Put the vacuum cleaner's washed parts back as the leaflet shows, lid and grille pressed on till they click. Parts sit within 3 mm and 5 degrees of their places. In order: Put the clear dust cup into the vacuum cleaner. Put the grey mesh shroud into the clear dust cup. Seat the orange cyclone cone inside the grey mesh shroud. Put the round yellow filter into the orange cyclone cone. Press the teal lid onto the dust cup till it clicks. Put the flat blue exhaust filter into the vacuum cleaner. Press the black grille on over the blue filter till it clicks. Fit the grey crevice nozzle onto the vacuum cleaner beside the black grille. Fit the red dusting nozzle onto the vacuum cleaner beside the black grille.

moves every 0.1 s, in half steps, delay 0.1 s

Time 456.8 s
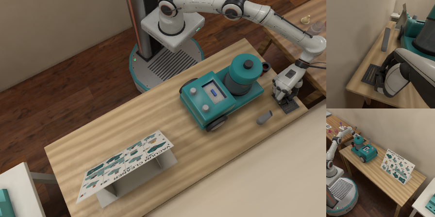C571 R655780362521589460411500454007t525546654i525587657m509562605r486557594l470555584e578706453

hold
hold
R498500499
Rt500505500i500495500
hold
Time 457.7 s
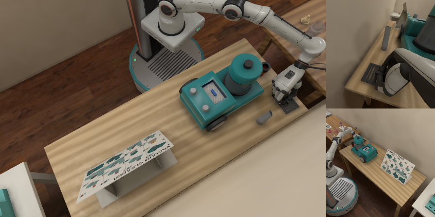C571 R655782362521589460411500454001t525548654i526580657m509561605r486557594l470555584e578707453

Rt500502499i500498499
Rt501509497i501495497m500500497r500500497l501500498
Rt502514494i502490493m500500495r500500496l501501496
Rt501515494i502488493r500500496
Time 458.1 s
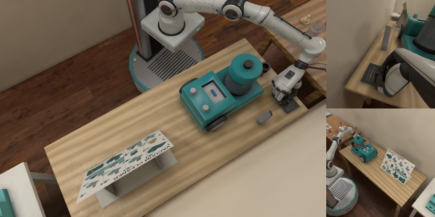C571 R655782362521589460411500454000t525550654i526579656m509562603r486557592l470556583e578707453

Rt501510496i502491495m500500495r500500496l501501496
Rt500506499i501495498m500500496r500500496l501501497
Rm500500496r500501496l500501497
Rm500500496r500501496l500501497
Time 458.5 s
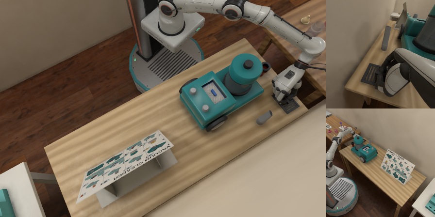C571 R655782362521589460411500454000t525551654i526579656m509562596r486557586l470557578e578707453

Ri501494497m500500496r500501496l500501497
R498488501t501508497i501492496m500500496r500501496l500501497
R498466501t501509496i501491495m500501496l500501497
R498440499t501506497i501494497r499501497
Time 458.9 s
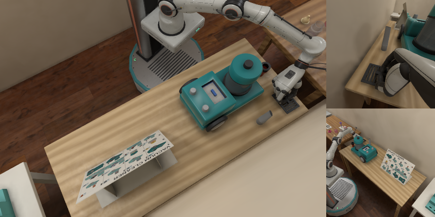C571 R655779362521589460411500454000t524551654i526579656m509562591r486558581l469559574e578706453

R496422501m500502498r499502498
R498410501
R498400501500498500500r500502499
R494392500t501507497i501493496
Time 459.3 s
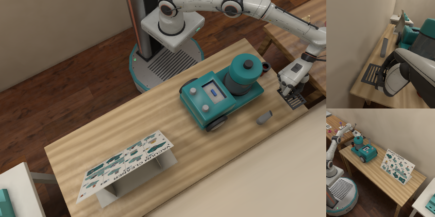C571 R655760362521589460411500454000t525551654i526579656m509564589r486560579l469559572e576701454

R489390499t502509496i502491495
R479396500t502510496i502490495
R468398498t501512495i502489494
R454402498498498501500t501513494i502487493
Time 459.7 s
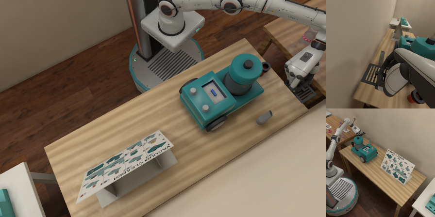C571 R652740362521589460412500453000t525551654i526579656m509564589r486561579l469559572e575698454

R441408498t502513494
R429418499
R419426500
R413434499
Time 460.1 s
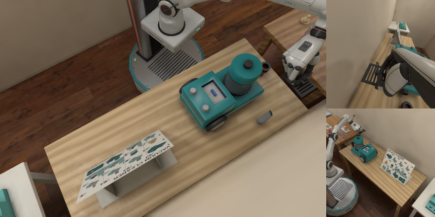C571 R637719361522589460412500452000t525551654i526579656m509564589r486561579l469559572e561677458

R410436498502500499500
R408440498
R404446500501498502500
R402456498
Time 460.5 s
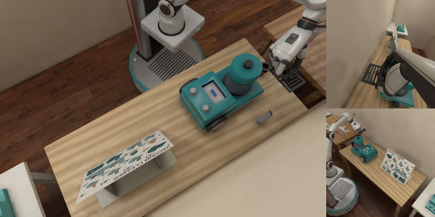C571 R620707360523589460413501451000t525551654i526579656m509564589r486561579l469559572e548665463

R396466498
R394478498
R394492498
R394504498501500502500
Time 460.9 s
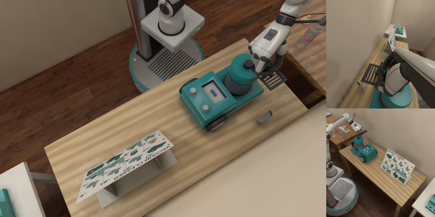C571 R595701360523589461413500450000t525551654i526579656m509564589r486561579l469559572e527653472

R394516500
R396524500
R396532500500500500500
R402542500
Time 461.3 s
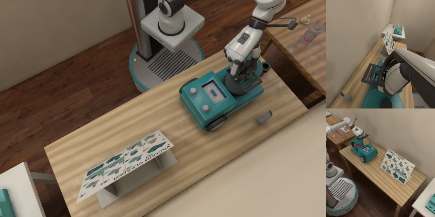C571 R575706359523589461414501450000t525551654i526579656m509564589r486561579l469559572e516649479

R411554500
R425564498
R444570499499500502500
R465566501
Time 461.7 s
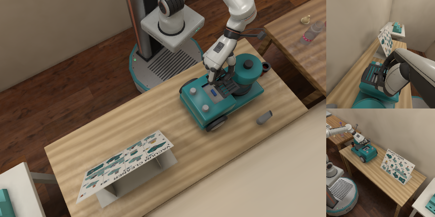C571 R556719359524589461414501449000t525551654i526579656m509564589r486561579l469559572e508647487

R484558500
R494548500
R498540501
R498532501t502511495i503488493
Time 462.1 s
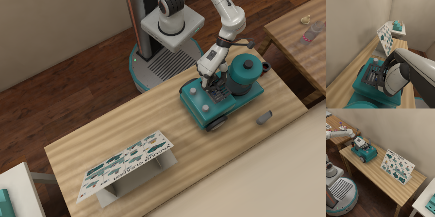C571 R553731359523589461414500449000t525551654i526579656m509564589r486561579l469559572e507647487

R498524501t501507497i501492496m500500499l500501499
R498514501t501505498i501494497
hold
R501500502m500500501
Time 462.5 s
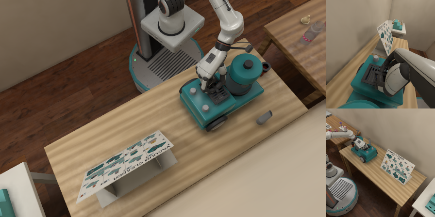C571 R553736359523589461414500449000t525551654i526579656m509564588r486561579l469560572e508647486

Rl501499500
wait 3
R500500500
hold
hold
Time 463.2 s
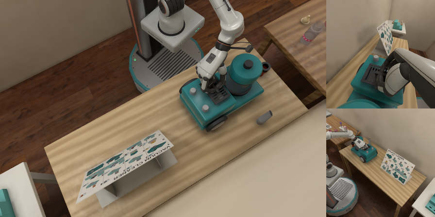C571 R553736359523589461414500449000t525551654i526579656m509564589r486561579l469559572e509647485

hold
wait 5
R499502504500504500500
R500504506498508501500
R501508504
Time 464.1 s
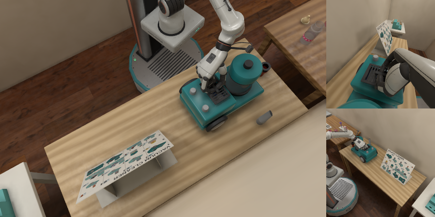C571 R553736359522589460413500451000t525551654i526579656m509564589r486561579l469559572e509647485

R501512502
R499512502
R499510502
R498508501
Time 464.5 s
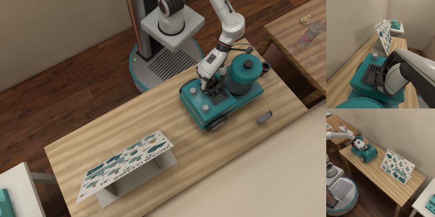C571 R553739359521589459412499452000t525551654i526579656m509564589r486561579l469559572e510648484

R500508500t501506498
R499508496t501508497i501492496
R498508494501500502500t501509497i502491496
R498506492t501511496i502490495
R498506492t501512495i502488494
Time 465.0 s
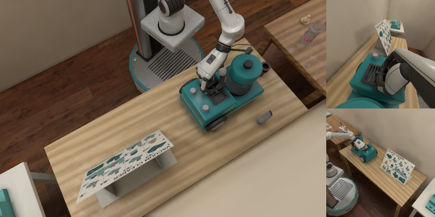C571 R553739359521589459412499452000t525551653i526579656m509564589r486561579l469559572e510648484

R499508496t501514495i502487493
R498506501t501512496i502489494
R499512502t502513495i503488493
R499518502i503487493
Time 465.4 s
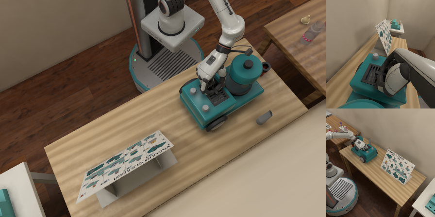C571 R553740358521589459412499452000t525551654i526579656m509564589r486561579l469559572e510648483

R498524501
R500528500
R499536498
R499540498
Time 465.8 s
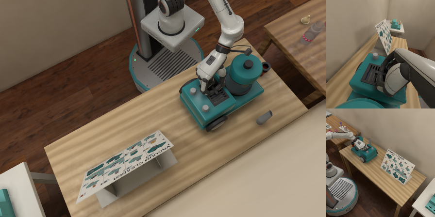C571 R553741358521588458412499452000t526551653i528578655m509564589r486561579l469559572e510648483

R499542498
R499540498
R499532498
R499522498
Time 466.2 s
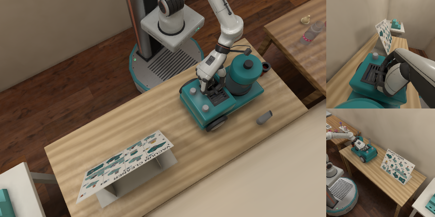C571 R553741358522588458412499452000t527551652i528579655m509564589r486561579l469559572e510648483

R499514498
R499506498
R499500498
R499496498t500514494
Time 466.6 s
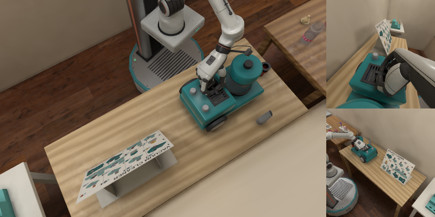C571 R553740358521589459412499452000t526551653i528578656m509564589r486561579l469559572e510648483

R499494498
R499494498
R500494500
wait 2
R499496498
R499498498t501511495i500490494
Rt500504498i500496498
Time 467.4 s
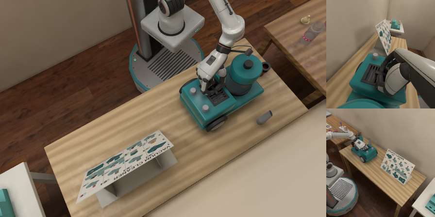C571 R553740358521589459412499452000t525551654i528578656m509564589r486561579l469559572e510648483

R498500501t501499500i501500500
Rt501499500i502501500
Rt500498500i500502500
R500500500t500498500i500502500
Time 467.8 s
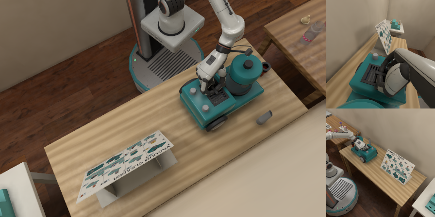C571 R553740358521589459412498452002t525549654i528580657m509564589r486561579l469559572e510648483

Rt500496500i500504500
Rt500496500
Rt500498500
Rt500499500
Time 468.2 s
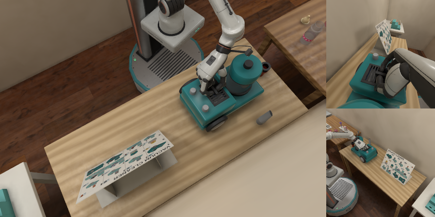C571 R553740358521589459412499452008t525545654i528584657m509564589r486561579l469559572e510648483

R498496501
R498476501
R500452500t500501500i499502500m500499505r501498503l500498503
R501430502t500502501i498502500m500499508r500498505l500498504
R500416500m500500508r500496507l500497508
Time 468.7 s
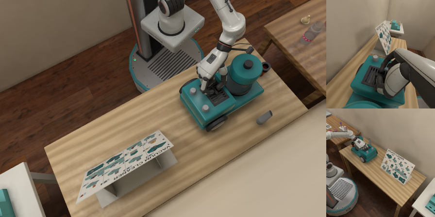C571 R553733358521589459412499452008t525545654i527585657m509563592r487560581l469558574e509647486

R498410501m500500508r499498508l501499506
R498412501m500499507l501500503
R500424500t499500500i499500500m499499506r500501505l501500502
R500444500m499500503r500500503l501500502
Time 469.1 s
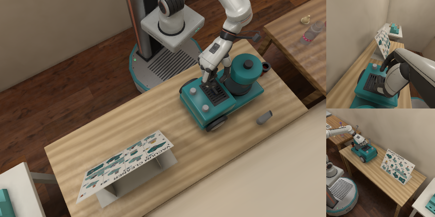C571 R553716358521589459412499452007t525547655i526586657m509562602r486557589l469556580e507647488

R500470500m500500502r500500503l500500502
Rr500500502l500500503
hold
hold
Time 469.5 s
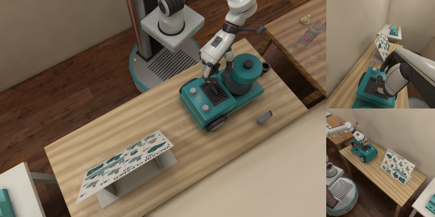C571 R553708358521589459412499452006t524547655i525586657m509562605r486557593l469556583e506647489

Ri500501500l501499501
Rt500496506i499507508m499500506
Rt500479518i498524519m498502527
Rt500460522i501544520m498530558
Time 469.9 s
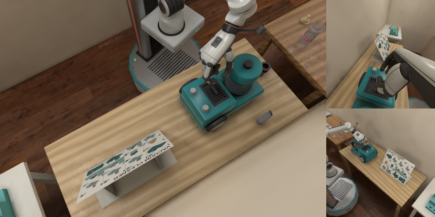C571 R553708358521589459412499452020t524539664i524598668m508561617r486557594l470555585e506647489

Rt498453513i507549509m498572561
Rt498463502i509531500m501573537
Rt498480498i507513498m502547509
Rt499490498m502523500
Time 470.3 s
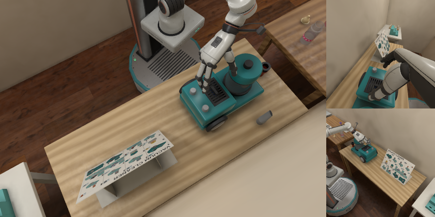C571 R553708358521589459412499452134t522488676i532647678m508638678r486557594l470555585e506647489

hold
hold
hold
R505484495500494500500t500502501i500494501m500496500
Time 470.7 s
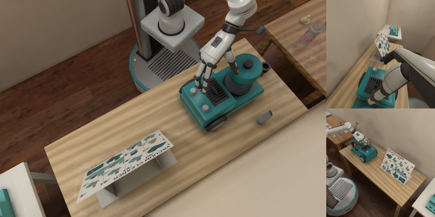C571 R553708358521589459412499452137t522484675i533648677m509649678r486557594l470555585e506647489

R511474487500488500500t500508501i500489501m500491500
R522480475500480500500t500513501i500486500m500487500
R534492466499472498500t500513501i500489500m500487500
R539502460499468498500i501489500m500488500
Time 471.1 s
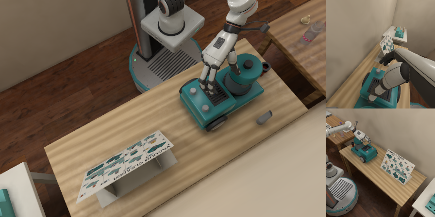C571 R557705354525589462418499442121t522494677i533634678m508637678r486557594l470555585e507647488

R540508458499464498500i501488500m500488500
R540510458499464498500t499503498i500488500m500488500
R539512460498464499500t500509499i500488500m500488500
R539514462498462499500t500511500i500488500m501488500
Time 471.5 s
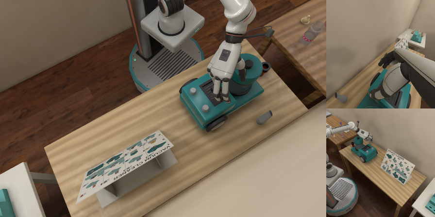C571 R568707344535589472439499421092t521504677i534617678m508619678r486557594l470555585e510648481

R538514467498462499500t500512500i500489500m501488500
R537514469498464499500t500512500i500495500m500490500
R540516472498464499500t500511500i500496500m500495500
R541520476499464498500t500511500i500498500m500498500
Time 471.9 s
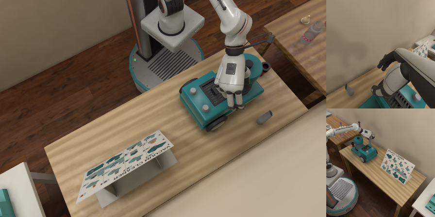C571 R577711338541590484464499407065t521520677i534606678m509606678r486557594l470555585e512649474

R542520478499464496500t500502500i500497500m500498500l500500499
R540520481499464496500t500508499i499494499m500494499r500500497l500501497
R541520484499464498500t500503500i500501500m500500501r499500500l500501500
R542522488499464498500t500507500i500499500m500499500r499500500l501500500
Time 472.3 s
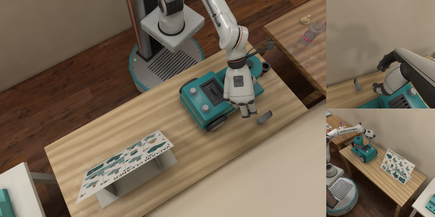C571 R587716334544590496491500400053t522528676i533602678m509602677r486557592l470556583e515652465

R543524492499464498500t500500501i500503500m500503500r500500502l500500501
R546526493499464498500t500499500i500502500m500502500
R546526493499464496500
R547526497499464496500
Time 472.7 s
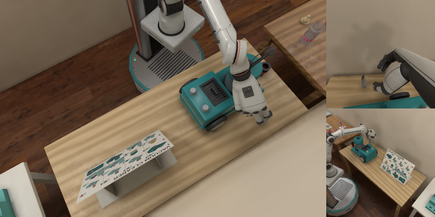C571 R597722333544590509519500402056t521528677i533605678m509605678r486557594l469556584e519657455

R548528499499462498500
R549530499499462498500
R549532499501464498500
R550534501501468498500
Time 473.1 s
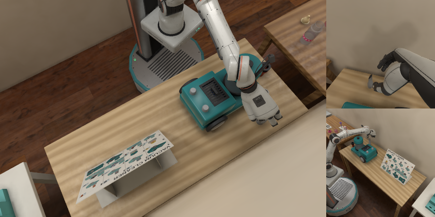C571 R606728333540590519543500410056t521528676i534605678m509605678r486557594l469556584e522662446

R546532502501470498500
R540530501499474496500
R531528500499480498500
R519526501501486498500
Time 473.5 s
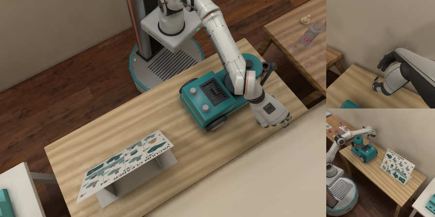C571 R616736333534590528563500422056t521528676i534605678m509605678r486557594l469556584e528674433

R507524502501492498500
R499514502
hold
hold
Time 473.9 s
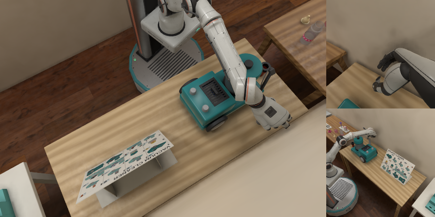C571 R617740334534589530565500424056t521528676i534605678m509605678r486557594l469556584e529676432

hold
hold
R501512502
R501528502
R500542500
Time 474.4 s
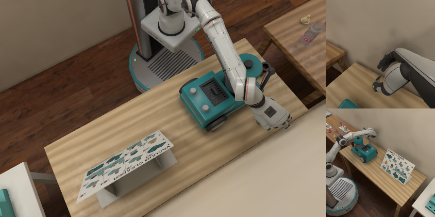C571 R617741334534589530565500424056t521528676i534605678m509605678r486557594l469556584e529676431

R498548501
R499554502
R499560502
R501564502
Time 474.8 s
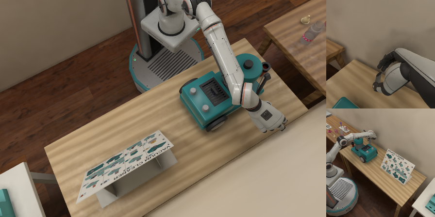C571 R617751334534589530565501424056t521528676i534605678m509605678r486557594l469556584e529678430

R501564502
R501558502
R498552501
R500542500498500501500
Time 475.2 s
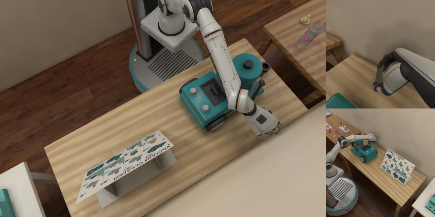C571 R617765334534589530565501424056t521528676i534605678m509605678r486557594l469556584e530681428

R501534502
R501528502
R499520502
hold
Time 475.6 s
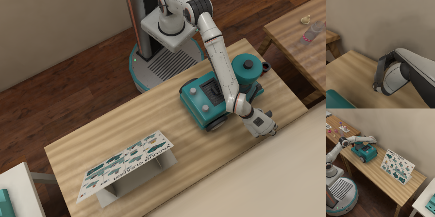C571 R617774333534589530566500424056t521528676i534605678m509605678r486557594l469556584e531684426

hold
hold
Rt500503500i500498500m500497500
Rt500505500i500496500m500495500
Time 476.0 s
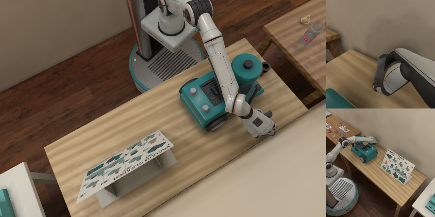C571 R617775334534589530565500424056t521528676i534605678m509605678r486557594l469556584e531684426

Ri500496500m500495500
Rt500504500i500496500m500495500
Rt500503500i500496500m500495500
Rt500503500i500496500m500495500
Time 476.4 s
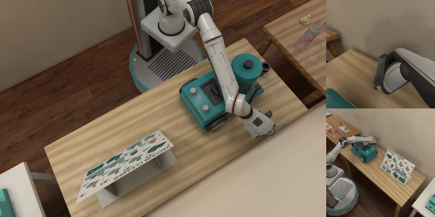C571 R617775334534589530565500424043t522534676i533599678m509597678r486557594l469556584e531684426

Rt500504500i500496500m500495500
Ri500496500m500495500
Rt500504500i500496500m500495500
Rt499500500i500496500m500499500
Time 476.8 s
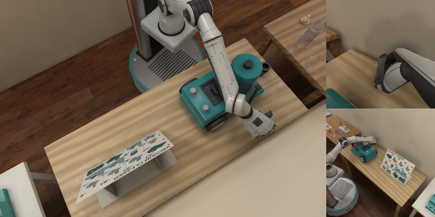C571 R617775334534589530565500424035t522537677i533594678m509592678r486557594l469556584e531684426

Ri500496500
Ri500496500
Ri500495500
Rt501507499i500498500m500497499r500500499
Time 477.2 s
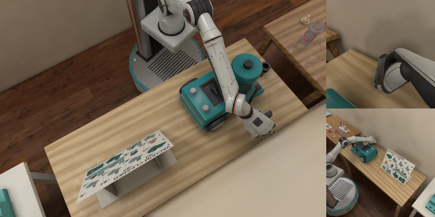C571 R617775334534589530565500424034t521536677i534590678m509592678r486557594l469556584e531684426

Rt502519496i499494498m499491497r500501496l501500497
Rt503530492i498489496m499487495r500500496l501501496
Ri498487496m499487495r500500496
Rt501520494i498490497m500490496r500500496l501501496
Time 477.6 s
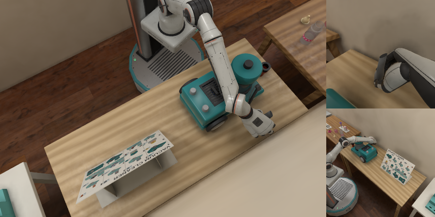C571 R617775334534589530565500424029t522540677i534590678m509590678r486557590l470557581e531684426

Rr500500496
Rr500501496l501501497
Rr500501496l500501497
R498496501
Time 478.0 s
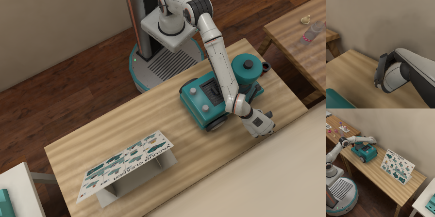C571 R617775334534589530565500424030t522539676i533590678m509590678r486558585l470558577e531684426

R498478501r499501496l500501497
R497454503500504500500
R487432504500512500500t501522494i499489496r499502497l500501498
R472420506500520500500
